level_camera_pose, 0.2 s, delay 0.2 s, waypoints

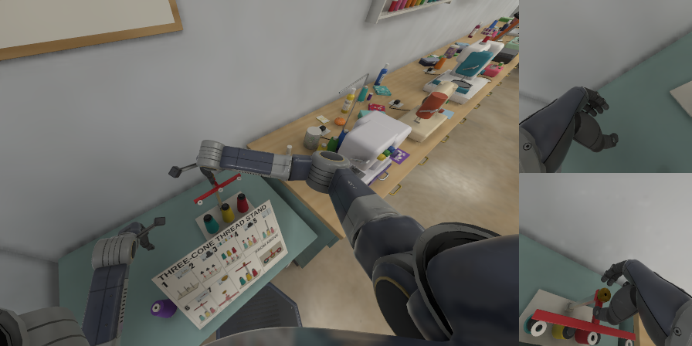R -194 529 408, -1 100 1, -49 -1 87, 50, tips 15 15 124, 24 79 126, 6 79 125, -10 40 66, -21 39 59. L -400 636 198, 0 100 0, 70 0 -72, 50, tips 15 -15 124, 21 -79 126, 4 -79 125, -12 -80 122, -27 -82 109. Base. Camera 823, 0 78 62, 100 0 0
R452632352499600501451499587050t500500500i500500500m500500500r500500500l500500500 L400659300500600500570500428050t500500500i500500500m500500500r500500500l500500500 B500500500

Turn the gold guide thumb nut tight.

R452625352499600501452499588050r500500499
